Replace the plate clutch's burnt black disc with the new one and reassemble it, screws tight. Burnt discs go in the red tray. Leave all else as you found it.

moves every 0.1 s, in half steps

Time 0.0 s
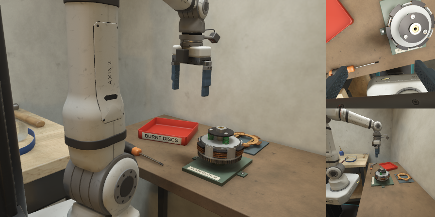C516 R520542448500600500564500423110e472469370

R500500500500500500460
R493502504500506500460
R483508507500514500460
R465518512501526502500
R449526516501540502460
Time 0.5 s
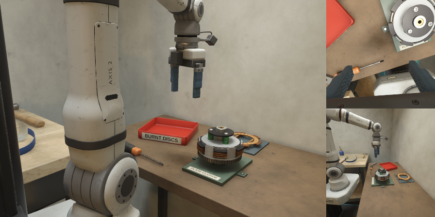C516 R516545450500600500553500416087e472469370

R436532521500550500463
R427536525500556500500
R424538527500560500500
R424540527501562502500
R424538527501562502500
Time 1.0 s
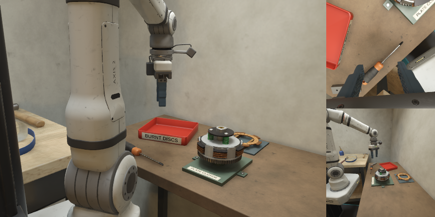C516 R498554456500600500507500400054e473469371

R423540525501562502500
R423538525500562500500
R424540527500562500500
R426540526501562502500
R426544526501562502500
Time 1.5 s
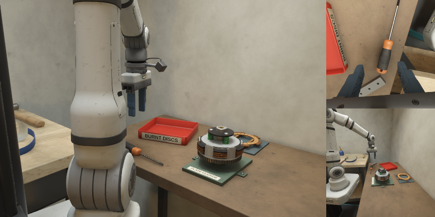C516 R481563462501600500460500408054e473469377

R434550521501554502500
R449560518501542502500
R467556511501528502500
R485544506500514500500
R494526501
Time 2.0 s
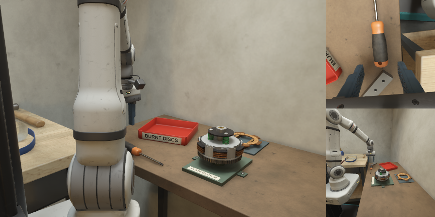C516 R469576467500600500433500426054e472470387

R500512500
R500502500501500502500
hold
hold
R500514500
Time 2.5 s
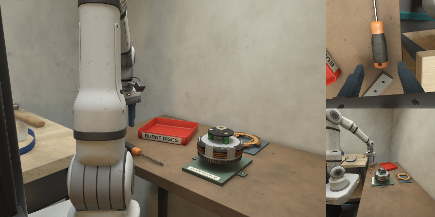C516 R469578467500600500433500426054e472470387

R499532503500498500500
R499556503
R498566501500498500500
R499562498
R500550500
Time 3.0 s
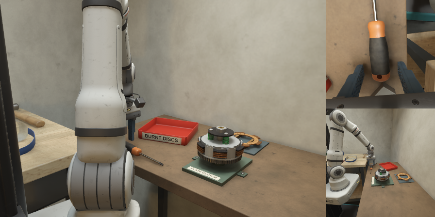C516 R469591467500600500434500425054e472472396

R500536500
R500526500
R500514500
hold
hold
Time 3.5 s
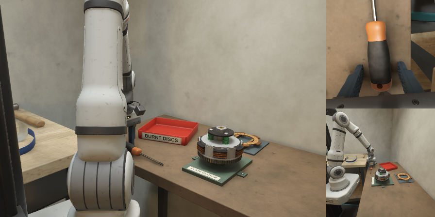C516 R469596467500600500434500425054e472473400

R500498500500500500460
R500498500500500500460
R500500500500500500460
R500500500500500500460
R500500500500500500466
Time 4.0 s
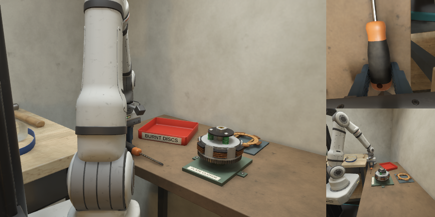C516 R469596467500600500434500425032e472473400

hold
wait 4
R500482500
R502462499501500502500
R512436496506500508500
R526420493515500515500
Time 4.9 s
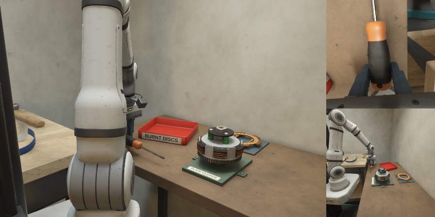C516 R470587467496600503434500425032e472472394

R542414489523500526500
R556418486530498534500
R564426484532498539500
R564434484535500540500
R558454485531500538500
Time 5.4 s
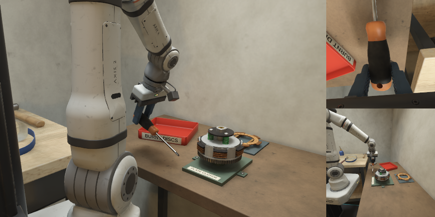C516 R484569463466589529434500425032e474469373

R550474487528498531500
R534504491518498520500
R519520492
R516520487
R525504480495500496500
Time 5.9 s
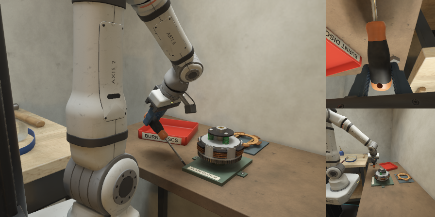C516 R491570460455581538435500424032e475469374

R534482470489500488500
R538466469482500478500
R544462463478498471500
R548462463480498470500
R545468465481498474500
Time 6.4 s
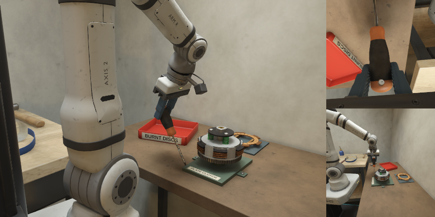C516 R500562453469591527435500424032e471469368

R540474465482500478500
R536480470482500480500
R535482472483500482500
R537486471482500480500
R539486468482500478500
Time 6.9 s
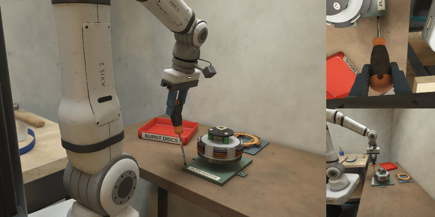C516 R510557444486598512435500424032e469469365

R538490469482500478500
R536492470485500481500
R532496471486500482500
R530498475487500484500
R519498485489500488500
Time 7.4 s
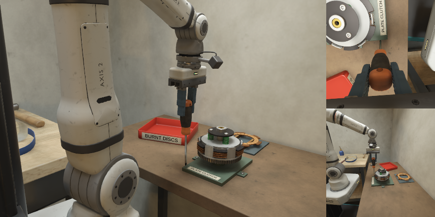C516 R518556437499600501435500424032e468469364

R510498493
hold
hold
hold
R496486502
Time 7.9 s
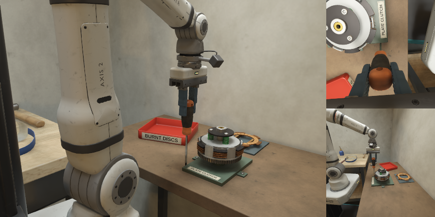C516 R518556437500600500435500424031e468469364

R494470506
R494454506
R497444504
R504428503
R511412503
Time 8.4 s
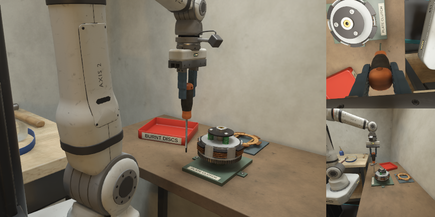C516 R518544438501600499435500424031e467469362

R527404504
R544402506500498500500
R561414508
R569430511
R564462509
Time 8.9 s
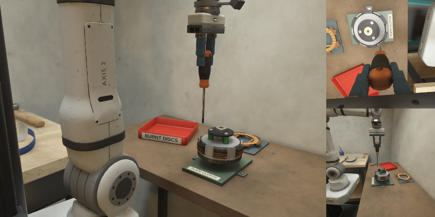C516 R531521439501600499435500424031e470469368

R552490508
R531514504
R514524501
R502520499
hold
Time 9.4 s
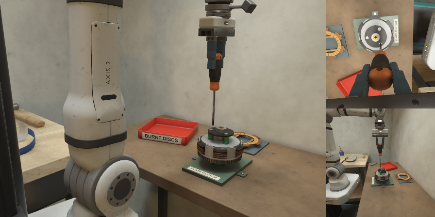C516 R536524440501600499435500424031e474469372

hold
R500500500501500502500
hold
hold
R497510504
R496522505
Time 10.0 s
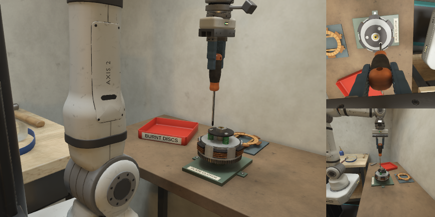C516 R536524440500600499435500424031e474469372

R495526503501500502500
R498520501
R500510500
hold
hold
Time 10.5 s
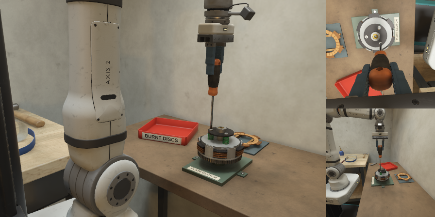C516 R536528440500600500435500424031e474469372

R497508499500452500500
R497508499502402499500
R499506498501372502500
R499506498501368502500
R499506498501368502500
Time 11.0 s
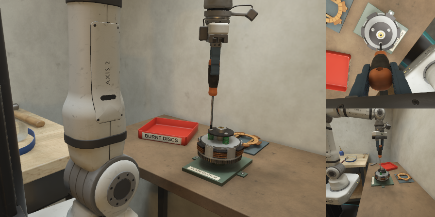C516 R535527440500600500493500400031e474469371

R499506498503368501500
R501506497501368502500
R502506499501368502500
R502506499501370502500
R502506499501370502500
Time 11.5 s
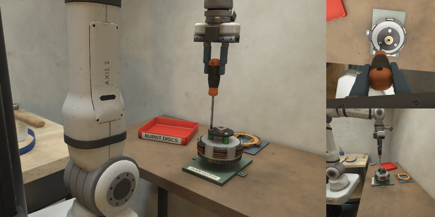C516 R536527439500600500592499460031e473469371

R503506501501368502500
R501506502501368502500
R501506502501368502500
R501508502501368502500
R501508502501368502500
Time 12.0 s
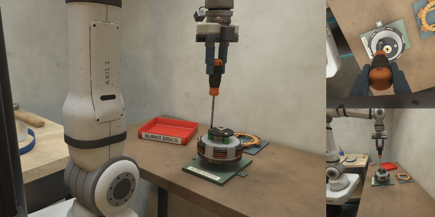C516 R537527439501600500576500565031e473469371

R502508504501368502500
R502508504501368502500
R500506504501370502500
R500508504501370502500
R498506505500378500500
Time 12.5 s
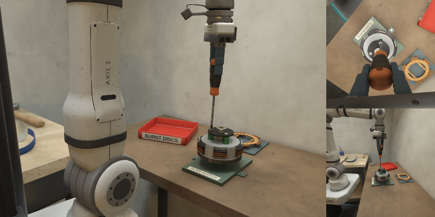C516 R537527440501600500486500599031e474469372

R499498503501418502500
R500492500501472502500
R500490500501540502500
R499492498500594500500
R500498496498622501500
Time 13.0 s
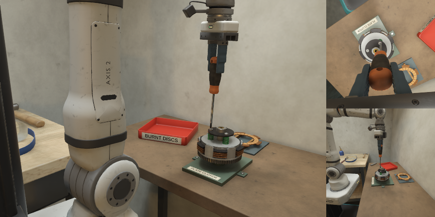C516 R537526440500600500460500592031e474469372

R500500496498628501500
R498500496500630500500
R499500498500630500500
R496498497500628500500
R497498499498628501500
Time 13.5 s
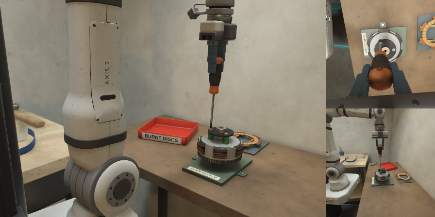C516 R537526439500600500564500577031e473469371

R497500499498630501500
R497500499498630501500
R497500499500630500500
R496498500500628500500
R496498502500628500500
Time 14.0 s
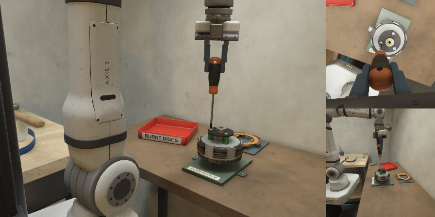C516 R536526439500600500597500477031e473469371

R497500504501630502500
R497500504500630500500
R499500503498630501500
R499498503498628501500
R502500504501630502500
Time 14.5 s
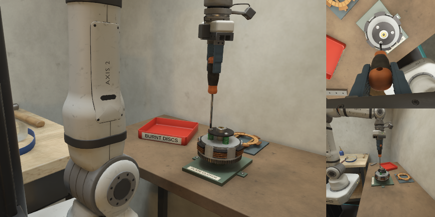C516 R535526440499600500512500401031e474469371

R502500504500630500500
R501500502500630500500
R502498504500628500500
R503500501500622500500
R503508501500580500500
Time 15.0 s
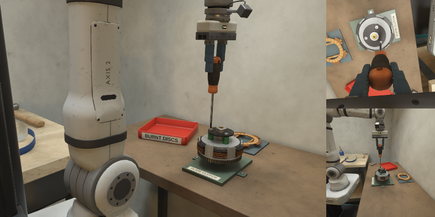C516 R536526441500600501417500444031e474469372

R500516500500526500500
R497512499500456500500
R497506499500406500500
R497506499500376500500
R497506499500370500500
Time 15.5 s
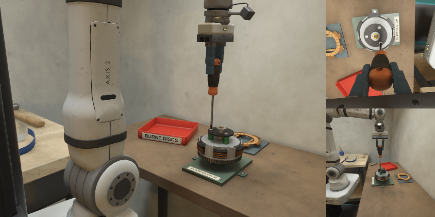C516 R536527440500600500443500418031e474469371

R499506498500368500500
R499506498500368500500
R501506497500368500500
R501506497500368500500
R501506497501368502500
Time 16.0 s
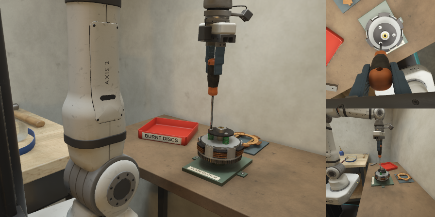C516 R535527439500600500548500413031e473469371

R502506499501368502500
R502506499503368501500
R502506499503368501500
R503506501503368501500
R503506501501368502500
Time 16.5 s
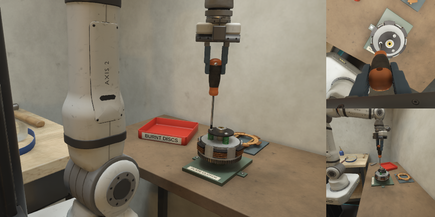C516 R536527439500600500600500494031e473469371

R502506504500368500500
R502506504501368502500
R502506504501368502500
R502506504501368502500
R499506503503368501500
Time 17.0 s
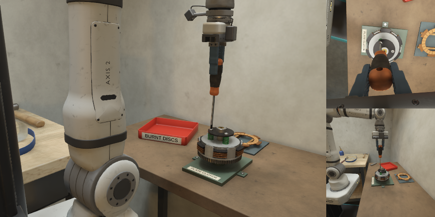C516 R537527439501600499540500592031e474469372

R499506503501368502500
R500506504501370502500
R498506505501378502500
R499506503501418502500
R498506501501462502500
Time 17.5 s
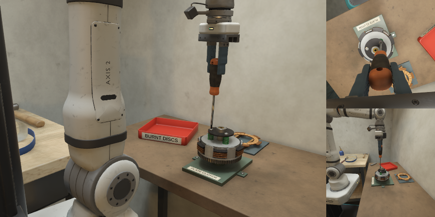C516 R537527440501600500445500584031e474469372

hold
hold
R498498501
R498492501501508502500
R500490500501548502500
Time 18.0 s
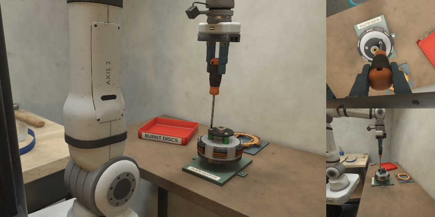C516 R537527440501600500444500583031e474469372

R499494498501594502500
R500498496498622501500
R500500496498628501500
R498498496498630501500
R498498496500630500500
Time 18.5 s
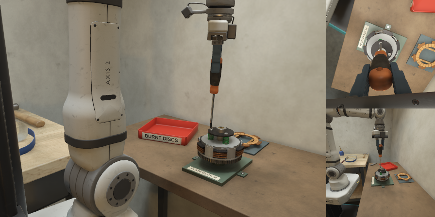C516 R537526440500600500524500597031e474469371

R497500499498630501500
R497500499498628501500
R497500499498628501500
R497498499500630500500
R496498500500630500500
